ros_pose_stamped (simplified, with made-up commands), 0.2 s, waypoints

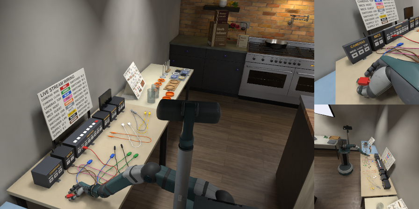R 127 820 862, -48 72 -50, 83 55 0, 22, tips 15 21 124, 15 72 125, 6 43 74. Base. Camera -773 114 2043, 86 20 -48, 24 -97 3
pose: {position: {x: 0.1274, y: 0.8200, z: 0.8620}, orientation: {x: -0.410, y: -0.762, z: -0.235, w: 0.443}}
gripper: {position: 0.0216}
thumb: {thumb_x: 0.0152, thumb_y: 0.0212, thumb_z: 0.1243}
index: {index_x: 0.0152, index_y: 0.0724, index_z: 0.1252}
middle: {middle_x: 0.0062, middle_y: 0.0432, middle_z: 0.0740}
base: {forward: 0.0000, left: 0.0000, turn_left: 0.000}

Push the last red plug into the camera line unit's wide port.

pose: {position: {x: 0.1275, y: 0.8200, z: 0.8621}, orientation: {x: -0.410, y: -0.762, z: -0.235, w: 0.443}}
gripper: {position: 0.0147}
thumb: {thumb_x: 0.0152, thumb_y: 0.0262, thumb_z: 0.1243}
index: {index_x: 0.0152, index_y: 0.0684, index_z: 0.1252}
middle: {middle_x: 0.0060, middle_y: 0.0435, middle_z: 0.0736}
